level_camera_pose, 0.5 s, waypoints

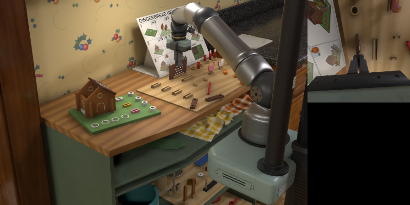R 112 675 1859, 0 100 0, 75 0 -66, 6. Base. Camera 748, 0 43 90, 100 1 0
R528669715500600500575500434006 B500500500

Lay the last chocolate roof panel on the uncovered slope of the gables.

R528663715500600500575500434000 B500501500
